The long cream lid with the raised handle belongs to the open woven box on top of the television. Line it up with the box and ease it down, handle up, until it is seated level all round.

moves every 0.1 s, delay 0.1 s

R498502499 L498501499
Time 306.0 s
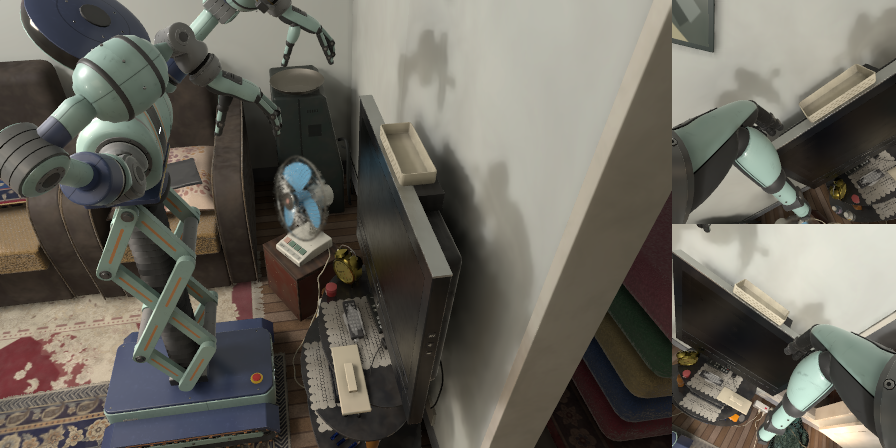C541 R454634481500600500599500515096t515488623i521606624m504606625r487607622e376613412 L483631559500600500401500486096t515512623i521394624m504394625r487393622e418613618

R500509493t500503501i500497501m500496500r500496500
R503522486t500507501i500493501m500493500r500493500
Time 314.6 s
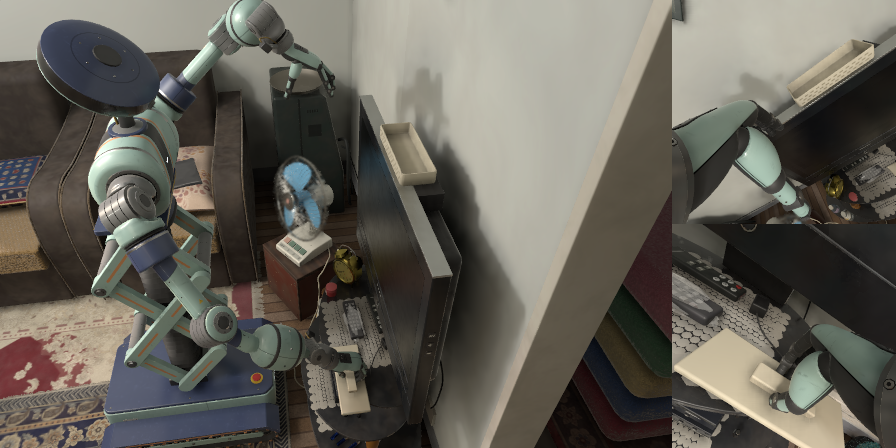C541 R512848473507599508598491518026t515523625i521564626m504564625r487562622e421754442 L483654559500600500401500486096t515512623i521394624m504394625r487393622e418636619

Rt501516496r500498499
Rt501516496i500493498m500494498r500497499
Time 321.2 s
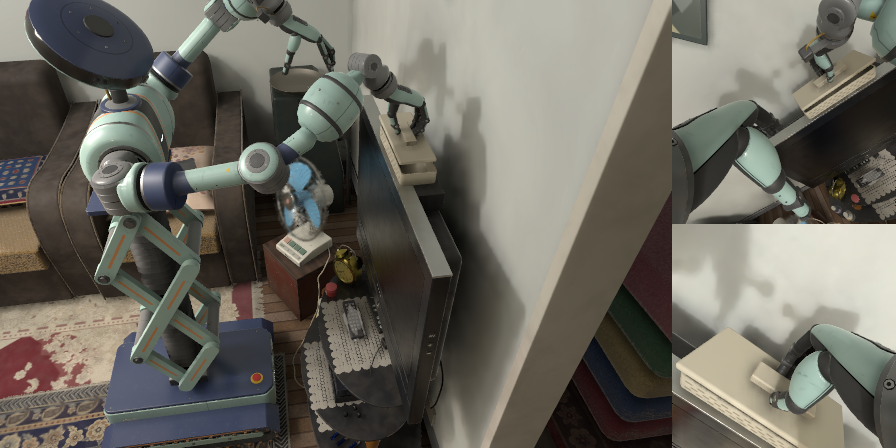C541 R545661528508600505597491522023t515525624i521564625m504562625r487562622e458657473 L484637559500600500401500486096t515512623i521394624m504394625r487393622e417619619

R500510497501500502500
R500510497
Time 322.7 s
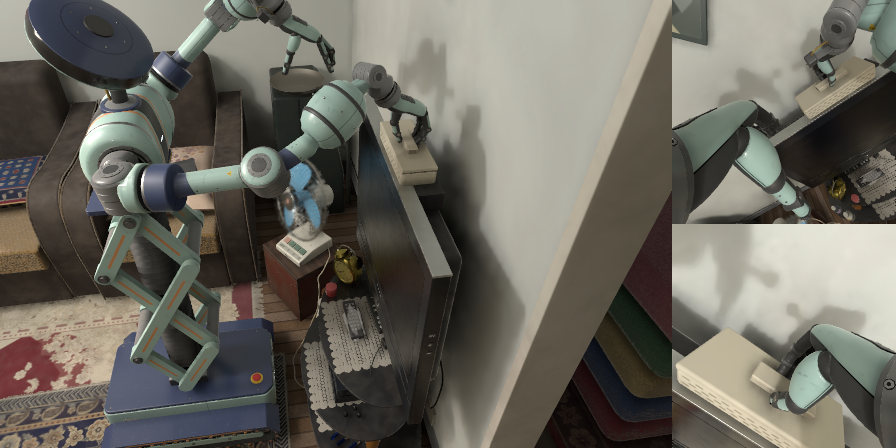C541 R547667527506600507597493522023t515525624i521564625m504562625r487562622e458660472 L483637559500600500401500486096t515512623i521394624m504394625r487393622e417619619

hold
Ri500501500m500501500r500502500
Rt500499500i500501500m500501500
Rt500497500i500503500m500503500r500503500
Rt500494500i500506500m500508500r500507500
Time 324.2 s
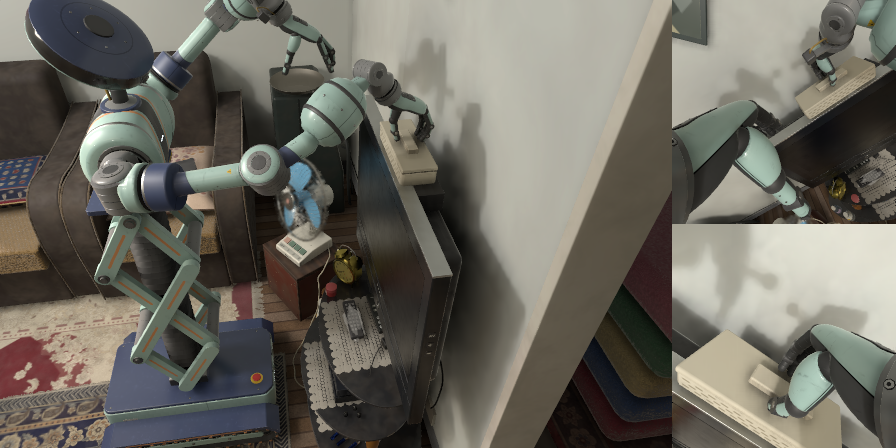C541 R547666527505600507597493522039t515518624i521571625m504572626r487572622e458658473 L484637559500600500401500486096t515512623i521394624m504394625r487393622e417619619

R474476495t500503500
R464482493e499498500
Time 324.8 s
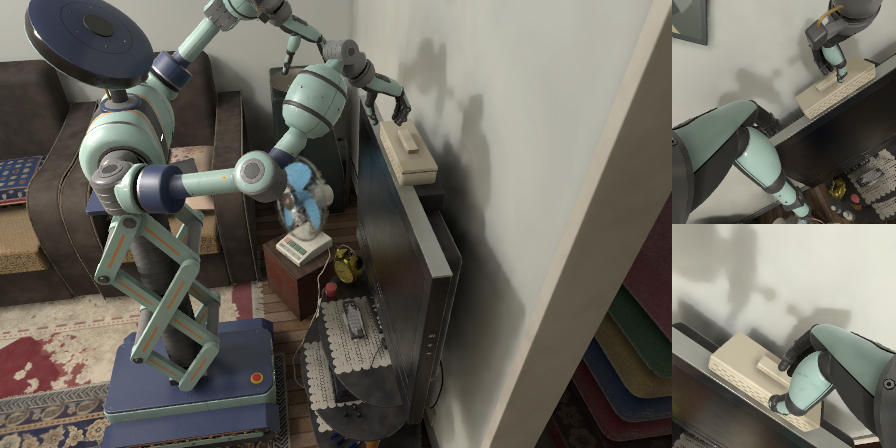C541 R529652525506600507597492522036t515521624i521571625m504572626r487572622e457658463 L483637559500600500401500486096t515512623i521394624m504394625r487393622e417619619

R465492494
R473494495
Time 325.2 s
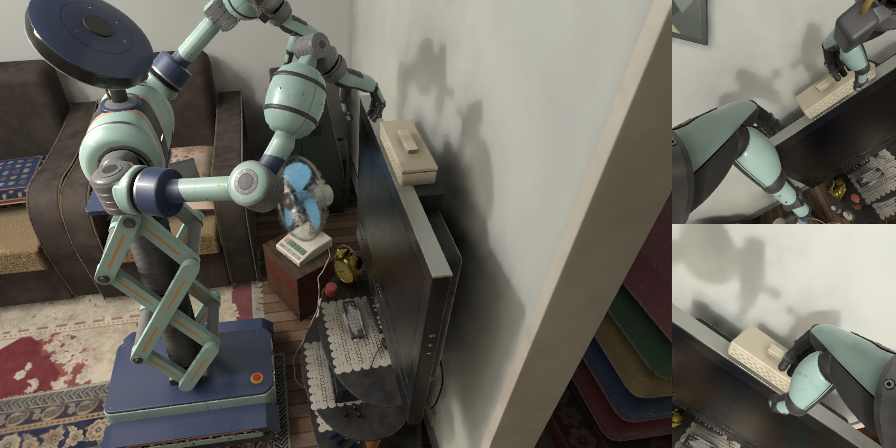C541 R515649523506600507597492522035t515522624i521571625m504572626r487572622e455658456 L483637559500600500401500486096t515512623i521394624m504394625r487393622e417619619

hold
hold
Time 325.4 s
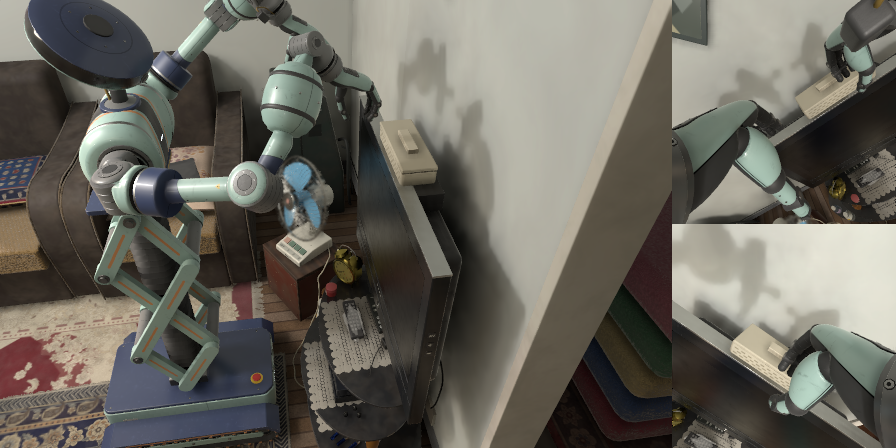C541 R513648522506600507597492522035t515522624i521571625m504572626r487572622e455658455 L483637559500600500401500486096t515512623i521394624m504394625r487393622e417619619

hold
hold
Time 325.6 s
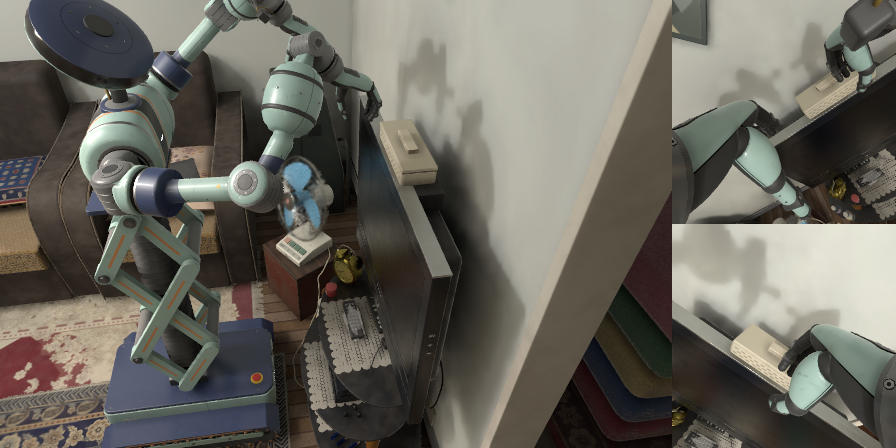C541 R514648523506600507597493522035t515522624i521571625m504572626r487572622e455658455 L484637559500600500401500486096t515512623i521394624m504394625r487393622e417619619

hold
hold
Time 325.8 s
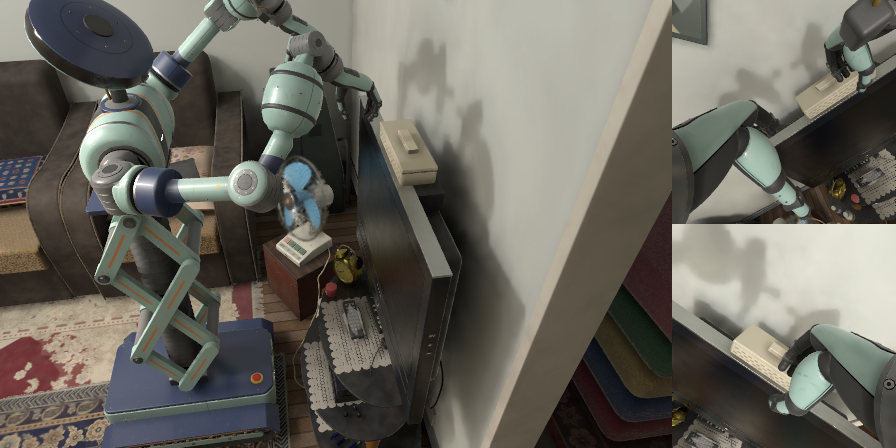C541 R513648523506600507597493522035t515522624i521571625m504572626r487572622e455658455 L483637559500600500401500486096t515512623i521394624m504394625r487393622e417619619

hold
hold
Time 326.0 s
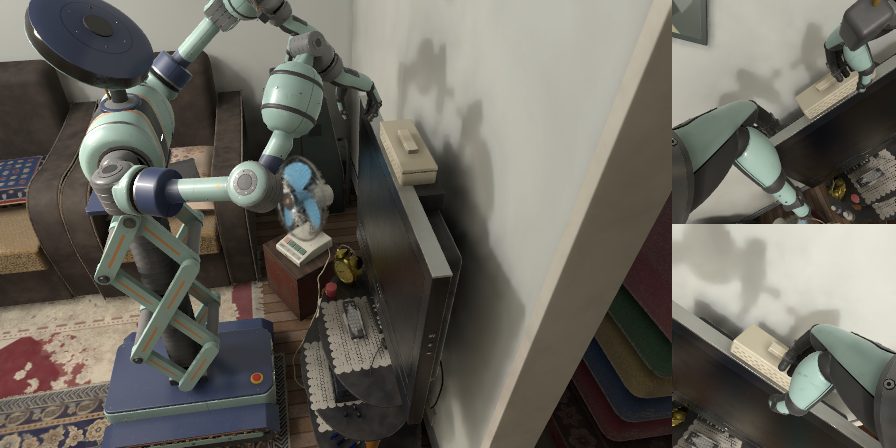C541 R513648523506600507597493522035t515522624i521571625m504572626r487572622e455658455 L483637559500600500401500486096t515512623i521394624m504394625r487393622e417619619

hold
R498501498
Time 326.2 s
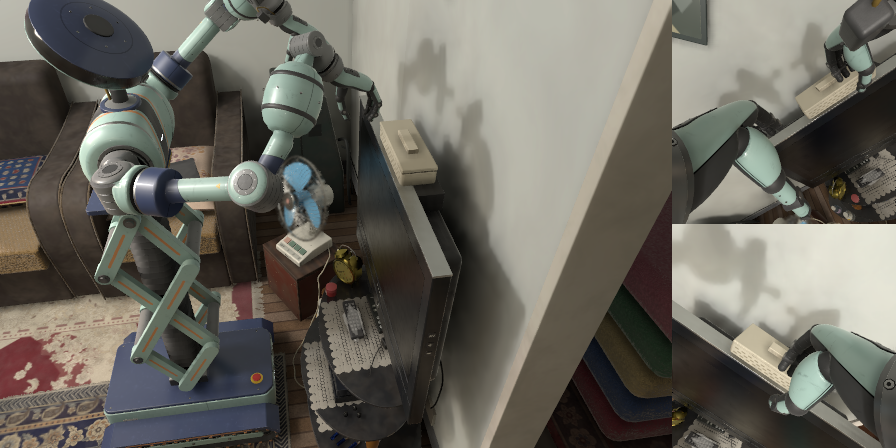C541 R514648523506600507597493522035t515522624i521571625m504572626r487572622e455658455 L484637559500600500401500486096t515512623i521394624m504394625r487393622e417619619

hold
hold
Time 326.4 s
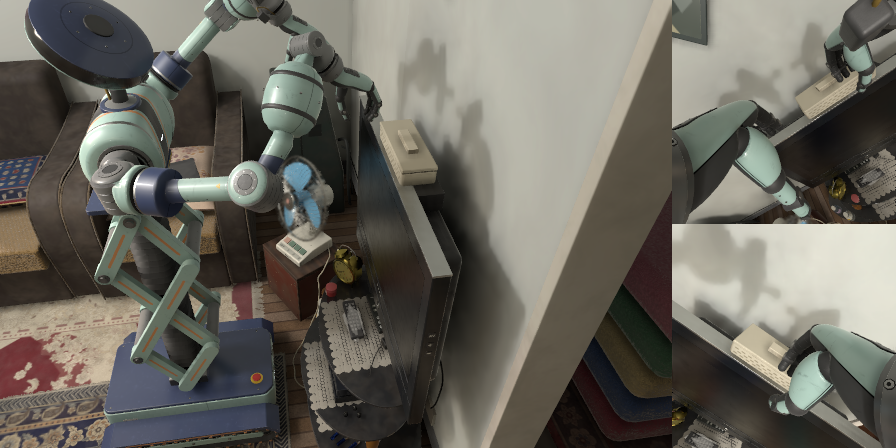C541 R514648523506600507597493522035t515522624i521571625m504572626r487572622e455658455 L483637559500600500401500486096t515512623i521394624m504394625r487393622e417619619

done
